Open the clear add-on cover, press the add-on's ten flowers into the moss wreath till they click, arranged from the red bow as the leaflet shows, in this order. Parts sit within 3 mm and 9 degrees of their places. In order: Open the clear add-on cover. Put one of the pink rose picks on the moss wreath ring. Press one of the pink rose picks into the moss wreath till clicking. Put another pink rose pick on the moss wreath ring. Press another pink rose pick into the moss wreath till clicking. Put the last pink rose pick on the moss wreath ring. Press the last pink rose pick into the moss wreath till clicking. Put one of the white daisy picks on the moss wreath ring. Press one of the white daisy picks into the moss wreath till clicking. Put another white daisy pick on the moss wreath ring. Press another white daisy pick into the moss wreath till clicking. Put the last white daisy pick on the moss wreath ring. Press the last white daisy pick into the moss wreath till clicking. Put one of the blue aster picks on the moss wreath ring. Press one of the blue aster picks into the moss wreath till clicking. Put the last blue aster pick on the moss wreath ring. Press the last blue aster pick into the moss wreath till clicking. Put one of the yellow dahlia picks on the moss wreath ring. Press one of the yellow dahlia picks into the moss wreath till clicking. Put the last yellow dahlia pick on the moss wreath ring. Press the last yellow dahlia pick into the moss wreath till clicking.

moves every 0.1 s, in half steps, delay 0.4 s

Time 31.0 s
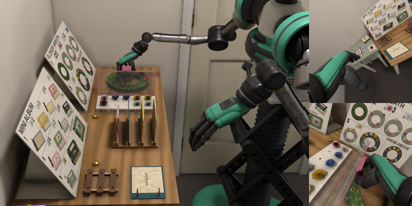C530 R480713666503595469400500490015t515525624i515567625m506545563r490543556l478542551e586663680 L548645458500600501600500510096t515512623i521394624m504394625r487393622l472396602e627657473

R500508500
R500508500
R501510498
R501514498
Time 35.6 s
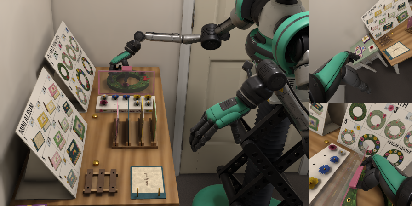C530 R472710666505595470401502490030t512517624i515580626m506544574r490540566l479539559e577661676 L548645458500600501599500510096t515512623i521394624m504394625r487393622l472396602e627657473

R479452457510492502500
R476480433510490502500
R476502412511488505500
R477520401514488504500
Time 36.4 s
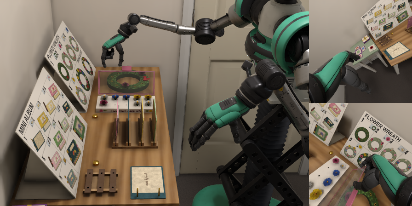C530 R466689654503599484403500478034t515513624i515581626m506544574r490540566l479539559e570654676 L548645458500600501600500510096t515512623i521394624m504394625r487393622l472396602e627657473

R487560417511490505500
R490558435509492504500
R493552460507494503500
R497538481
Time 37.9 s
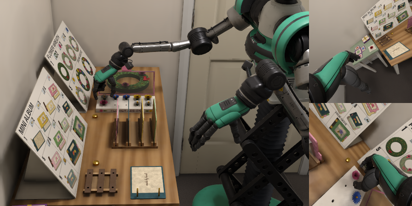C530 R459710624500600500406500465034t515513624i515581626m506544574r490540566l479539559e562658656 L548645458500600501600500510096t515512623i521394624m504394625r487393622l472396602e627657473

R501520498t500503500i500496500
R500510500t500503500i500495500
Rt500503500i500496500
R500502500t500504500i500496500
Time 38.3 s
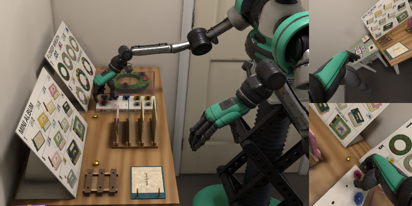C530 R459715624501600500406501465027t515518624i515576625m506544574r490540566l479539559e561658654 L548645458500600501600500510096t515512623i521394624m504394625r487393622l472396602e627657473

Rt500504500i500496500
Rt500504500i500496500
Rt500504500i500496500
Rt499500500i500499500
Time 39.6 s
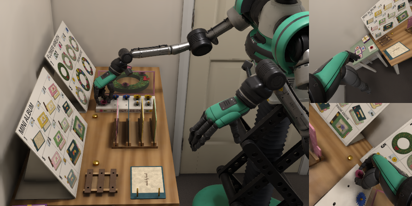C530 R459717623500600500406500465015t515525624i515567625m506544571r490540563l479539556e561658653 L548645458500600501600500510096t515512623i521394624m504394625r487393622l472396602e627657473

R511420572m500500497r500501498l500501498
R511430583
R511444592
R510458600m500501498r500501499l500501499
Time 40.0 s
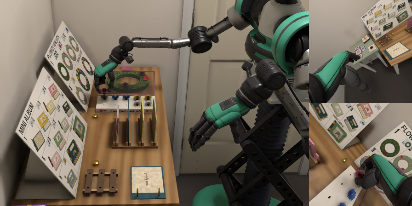C530 R459702627500600500406500465015t515526624i515567625m506544567r490540559l479540554e562657659 L548645458500600501600500510096t515512623i521394624m504394625r487393622l472396602e627657473

R510474604
R511488607
R511504607r500501499
R509516608
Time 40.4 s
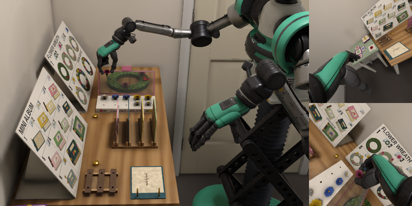C530 R462688643500600500406500465015t515526624i515567625m506544564r490541558l478541552e564654670 L548645458500600501600500510096t515512623i521394624m504394625r487393622l472396602e627657473

R508528605
R507538601
R508548594
R508558590
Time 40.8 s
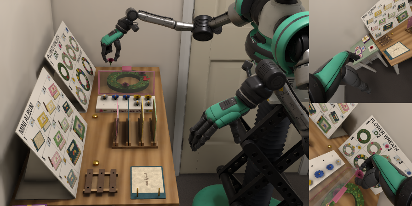C530 R464685664500600500407500464015t515526624i515567625m506545563r490542557l478542551e568651678 L548645458500600501600500510096t515512623i521394624m504394625r487393622l472396602e627657473

R507566581
R505574570
R505572550
R504564532
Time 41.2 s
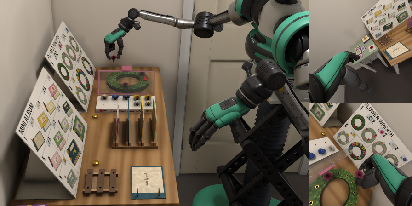C530 R466692685500600500407500464015t515526624i515567625m506545563r490542556l478542551e569648682 L548645458500600501600500510096t515512623i521394624m504394625r487393622l472396602e627657473

R502542516
R502520505
hold
R500500500502500501500
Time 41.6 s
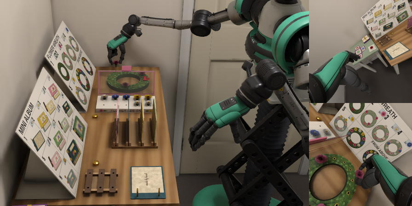C530 R468706699500600499406500465015t515526624i515567625m506545563r490542556l478542551e565646680 L548645458500600501600500510096t515512623i521394624m504394625r487393622l472396602e627657473

hold
hold
hold
hold
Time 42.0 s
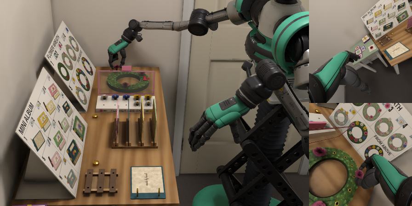C530 R468712701500600500406500465015t515525624i515567625m506545563r490542556l478542551e563644678 L548645458500600501600500510096t515512623i521394624m504394625r487393622l472396602e627657473

R502500501
R504502500
R506504500
R506504500
R504506500
R503506499
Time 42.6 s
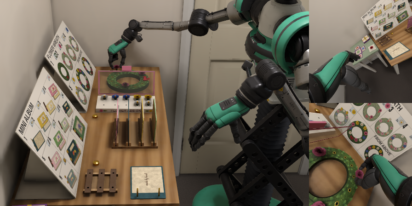C530 R468712701500600500406500465016t515525624i515567625m506545563r490542556l478542551e563645678 L548645458500600501600500510096t515512623i521394624m504394625r487393622l472396602e627657473

R500506500
R500506500
R500508500
R500508500
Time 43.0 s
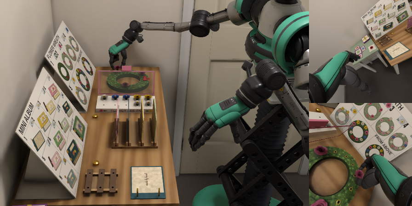C530 R469713701500600500406500465016t515525624i515567625m506545563r490542556l478542551e564646678 L548645458500600501600500510096t515512623i521394624m504394625r487393622l472396602e627657473

R500508500
R501510498
R501512498
R500512500
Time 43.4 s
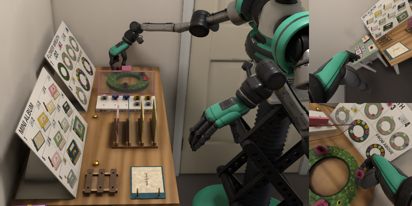C530 R469714701500600500406500465016t515525624i515567625m506545563r490542556l478542551e564646678 L548645458500600501600500510096t515512623i521394624m504394625r487393622l472396602e627657473

R500508500
R500504500
hold
hold
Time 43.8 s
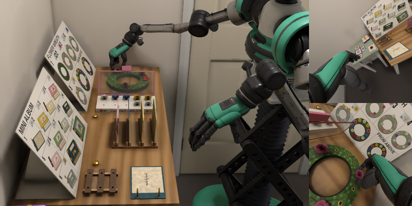C530 R469716701500600500406500465016t515525624i515567625m506545563r490542556l478542551e563645677 L548645458500600501600500510096t515512623i521394624m504394625r487393622l472396602e627657473

R502500501t500509498i501492498
R502498501t500503500i500497500
R502496501t500499500i500501500
R500494500t500499500i500501500
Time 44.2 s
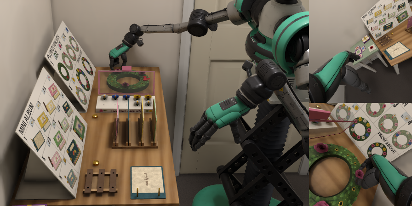C530 R469717701500600500406500465016t515525624i515567625m506545563r490542556l478542551e562644676 L548645458500600501600500510096t515512623i521394624m504394625r487393622l472396602e627657473

R500484500t500498500i500502500
R498474499499500502500t500498500i500502500
R493474497t500495500i500505500m500500502r500499501l500499501
R485480494i500505500m500499506r500497503l500500503
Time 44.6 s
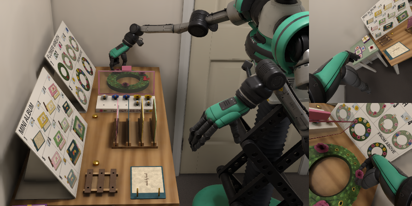C530 R469717701500600500406500465018t515524624i515568625m506545563r490542556l478542551e562645677 L548645458500600501600500510096t515512623i521394624m504394625r487393622l472396602e627657473

R473488491r500498506l501498505
R469496487m500500506l500499503
R477496488m500500506l501497504e442432467
R490496493m500500505r500500502
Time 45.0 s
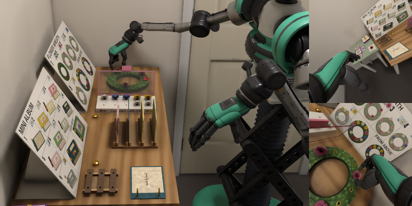C530 R468712701499600500406499465023t515521624i515572625m506545564r490542557l478541552e564646678 L548645458500600501600500510096t515512623i521394624m504394625r487393622l472396602e627657473

Ri500501500m500500502r500500502l501499503
Rm500500502r500500502
Rr500500502
Rr500500502l500501501
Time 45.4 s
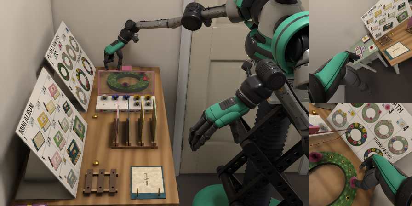C530 R464711699499600500406499465026t515519624i515575625m506544572r490540562l479539557e555636673 L548645458500600501600500510096t515512623i521394624m504394625r487393622l472396602e627657473

hold
R499494502e510514508
R501478503e533540525
R504472502499500502500e540542530
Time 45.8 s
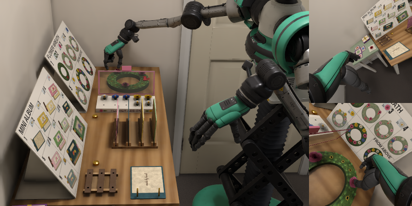C530 R464711699499600500406499465026t515518624i515576625m506543574r490540565l479539559e554635672 L548645458500600501600500510096t515512623i521394624m504394625r487393622l472396602e627657473

R502492501e515514511
R500520500e480480485
R499530497e462462471
R500518496e463458476
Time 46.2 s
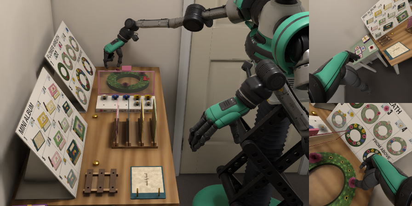C530 R463709699499600500406499465026t515518624i515576625m506543574r490540566l479539559e556638674 L548645458500600501600500510096t515512623i521394624m504394625r487393622l472396602e627657473

Re478470484
hold
hold
hold
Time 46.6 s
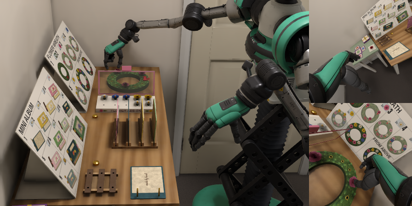C530 R464712699498600499406498465026t515518624i515576625m506543574r490540566l479539559e555637673 L548645458500600501600500510096t515512623i521394624m504394625r487393622l472396602e627657473

hold
hold
R498484506e529540523
R498468504e550560536
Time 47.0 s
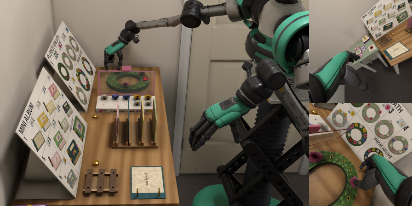C530 R464712699498600500406498465026t515518624i515576625m506543574r490540566l479539559e553633671 L548645458500600501600500510096t515512623i521394624m504394625r487393622l472396602e627657473

R503468503499500502500e543548531
R503498499
R503528499
R500534494
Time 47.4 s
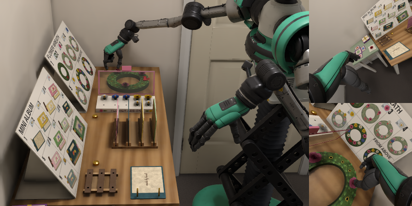C530 R463710699498600500406499465026t515518624i515576625m506543574r490540566l479539560e554635673 L548646458500600501600500510096t515512623i521394624m504394625r487393622l472396602e627657473

R500522494
Re482480490
hold
hold
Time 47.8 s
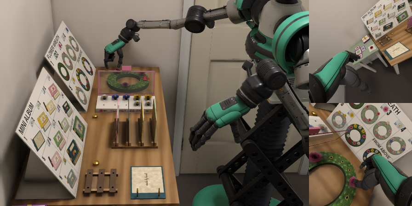C530 R464711699498600499406497465026t515518624i515576625m506543574r490540566l479539560e558640675 L548645458500600501600500510096t515512623i521394624m504394625r487393622l472396602e627657473

hold
Rt501500500
R498496504e510514508
R500488504e517526516
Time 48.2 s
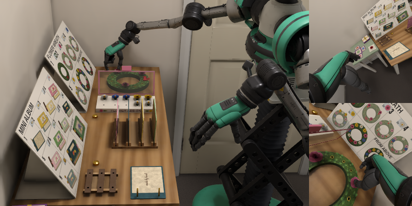C530 R464713698497600499406497465026t515518624i515576625m506543574r490540566l479539560e555636672 L548645458500600501600500510096t515512623i521394624m504394625r487393622l472396602e627657473

R500488504e516524513
Re506510507
hold
hold
hold
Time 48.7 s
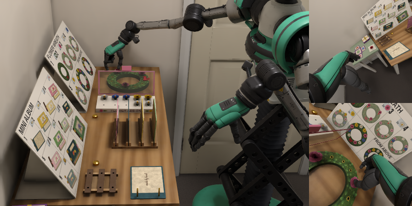C530 R464712698498600500406498465027t515518624i515576625m506543574r490540566l479539560e557638674 L548645458500600501600500510096t515512623i521394624m504394625r487393622l472396602e627657473

R500498500 L500500500
Re506514507 L500506500e497508501
R500498500e512528512 L500514500e498514499
R500498500e517540516 L500520500e498522499
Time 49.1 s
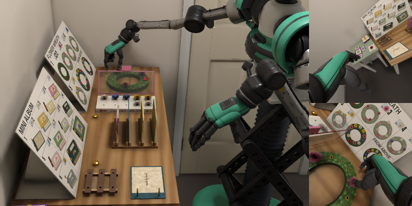C530 R464711699498600499406498465027t515518624i515576625m506543574r490540566l479539560e558640674 L548645458500600501600500510096t515512623i521394624m504394625r487393622l472396602e627657473

Re519546521 L500524500e496528498
Re519548523 L500530500e496534498
R499498502e517550522 L500536500e496540498
Re514550523 L500538500e494542498
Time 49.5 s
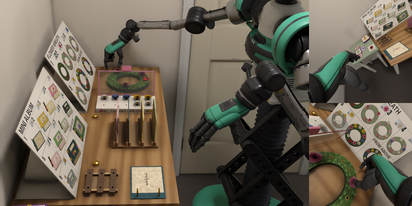C530 R464711699498600499406497465027t515518624i515576625m506543574r490540566l479539560e559642675 L548647458500600501600500510096t515512623i521394624m504394625r487393622l472396602e627659473

Re512550523 L500542500e492546499
Re510550522 L500544500e494548500
R502498501e509548521 L500544500e494548500
Re507544520 L500542500e492548499
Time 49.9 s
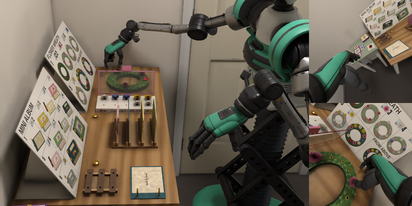C530 R464711699497600500406498465027t515518624i515576625m506543574r490540566l479539560e563652680 L548653458500600501599500510096t515512623i521394624m504394625r487393622l472396602e627665473

Re503542519 L500542500e491548501
R500500500498500499500e502540516 L500540500e492546499
Re501536513 L500538500e494542500
Re499530513 L500532500e494536500
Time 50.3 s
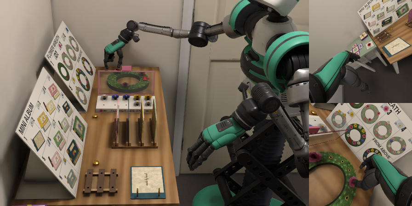C530 R463711699497600500406498465027t515518624i515576625m506543574r490540566l479539560e565662684 L548662458500600501600500510096t515512623i521394624m504394625r487393622l472396602e626675473

R501498503e500524511 L502526501e494530500
Re500520506 L502520501e496524500
R502502501 L502514501e496518500
R500502500 L500508500
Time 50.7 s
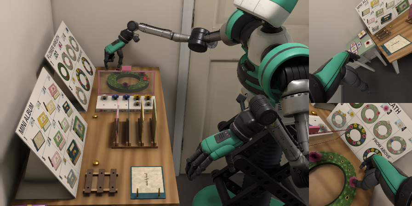C530 R464711699498600499406498465027t515518624i515576625m506543574r490540566l479539560e566670688 L548671458500600501599500510096t515512623i521394624m504394625r487393622l472396602e624685473

R500502500
hold
hold
hold
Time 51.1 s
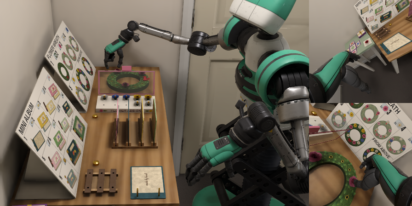C530 R464710699498600499406497465027t515518624i515576625m506543574r490540566l479539560e566675689 L548675458500600501599500510096t515512623i521394624m504394625r487393622l472396602e623690474

hold
R494504498
R490510498
R492522499
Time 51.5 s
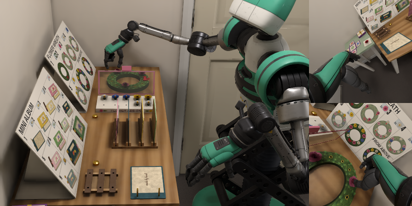C530 R464711699498600499406497465027t515518624i515576625m506543574r490540566l479539560e566675689 L548675458500600501599500510096t515512623i521394624m504394625r487393622l472396602e623690474

R498532499
R501530498t499500500
R500532500 L499500502
R499532502
hold
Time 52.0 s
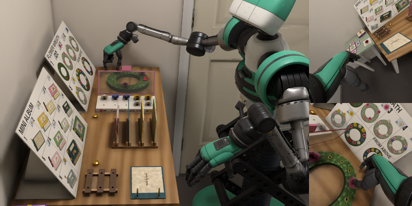C530 R462712699498600499406497465027t516518624i515576625m506543574r490540566l479539560e564675688 L548675458500600501599500510096t515512623i521394624m504394625r487393622l472396602e623690474

hold
R501496498t499494501i500505500
R499462491t499493501
R498438469t500492501
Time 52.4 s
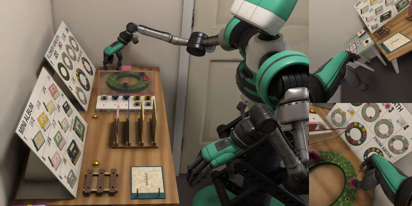C530 R462713698498600500406498465027t515518624i515576625m506543574r490540566l479539560e564675688 L548675458499600501599501510096t515512623i521394624m504394625r487393622l472396602e623690474

R500430444t501498500
R502438418
R498444406
R497454399
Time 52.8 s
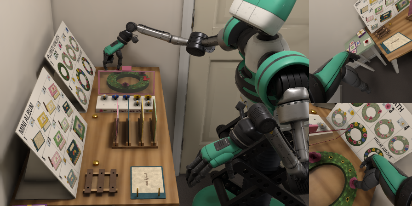C530 R462711698499600499406499465032t514514625i515579625m506543574r490540566l479539560e564675688 L548675458500600501599500510096t515512623i521394624m504394625r487393622l472396602e623690474

R495458398500496500500
R494464396501490498500
R495468394501482498500
R495480394501478498500
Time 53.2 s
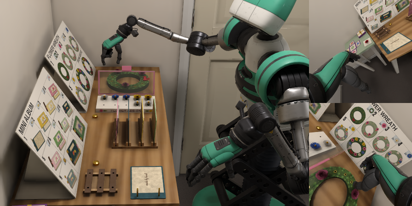C530 R462698683498600500406498465035t515512625i515581625m506544574r490540566l479539560e564674688 L548675458500600501599500510096t515512623i521394624m504394625r487393622l472396602e623690474

R494496396500476500500
R494520406500476500500
R494544422501478498500
R494570441499480497500
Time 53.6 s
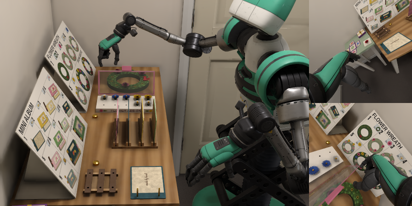C530 R461691662498600500409499459035t515512625i515581625m506544574r490540566l479539560e559675683 L548675458500600501599500510096t515512623i521394624m504394625r487393622l472396602e623690474

R495584455498480499500
R498580469500484500500
R500562478500488500500
R500536489
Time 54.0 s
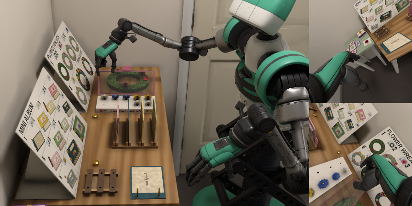C530 R459694643499600500417500445035t515512625i515581625m506544574r490540566l479539560e554676676 L548675458500600501599500510096t515512623i521394624m504394625r487393622l472396602e623690474

hold
hold
hold
hold
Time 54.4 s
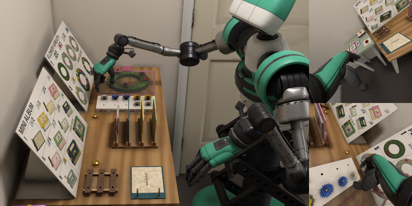C530 R459709636500600500424500436035t515512625i515581625m506544574r490540566l479539560e554681671 L548675458500600501599500510096t515512623i521394624m504394625r487393622l472396602e623690474

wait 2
R501512503t500505500i500495500
R500524504
R501530503t500505500i501495500
R500526500t500504500i501495500
R500518500t500504500i500495500
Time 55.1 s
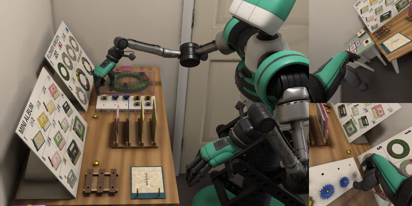C530 R458711636500600500424500435035t515513625i515580625m506544574r490540566l479539560e554681671 L548675458500600501599500510096t515512623i521394624m504394625r487393622l472396602e623690474

R500512500t500504500i500495500
Rt500504500i500495500
Rt500505500i500495500
Rt500505500i500495500
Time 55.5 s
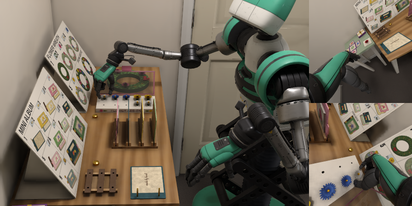C530 R459716636500600500424500435026t515518625i515574625m506544574r490540566l479539560e555683671 L548675458500600501599500510096t515512623i521394624m504394625r487393622l472396602e623690474

Rt500505500i500495500
Rt500502499i500497499
Rt500506498i501493498m500500498r500501498l500500499
Rt500510497i501489497m500500497r500500497l500500497
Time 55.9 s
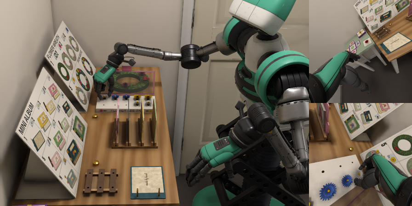C530 R459717636500600500424500435018t515523625i515569626m506544574r490540566l479539560e555683670 L548675458500600501599500510096t515512623i521394624m504394625r487393622l472396602e623690474

Rl501500497
Rt500510498m500500497r500500497
R501486503t501510498m500500497r500500497l501501498
R501462503i502489497m500500497l500500498
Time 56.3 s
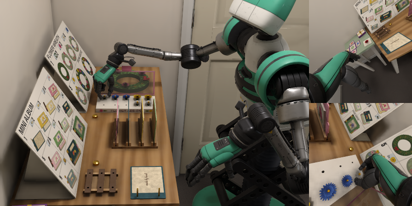C530 R459717636500600500424500435016t515524624i515567625m506544574r490540565l479539559e555683670 L548675458500600501599500510096t515512623i521394624m504394625r487393622l472396602e623690474

R501430507t501511498m500500497r500500497l500500498
R502406516m500500497l500500498
R504394532m500500497r500500497l500501498
R506394548
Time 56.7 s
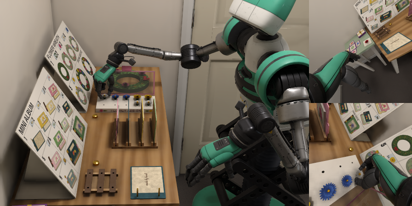C530 R459716636500600500424500435015t515525624i515567625m507544570r491540561l479540556e555683670 L548675458500600501599500510096t515512623i521394624m504394625r487393622l472396602e623690474

R508408564m500500497r499501498l500501498
R509430577
R508460588
R508496594m500501499r500502499l500501499
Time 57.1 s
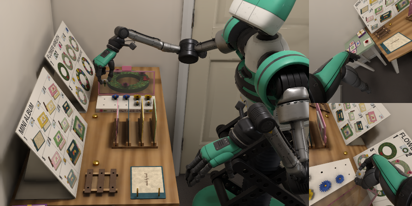C530 R459697641500600500424500435015t515525624i516566625m507544566r491540558l479540553e553678673 L548675458500600501599500510096t515512623i521394624m504394625r487393622l472396602e623690474

R505532596
R506562589
R504584578
R502594566
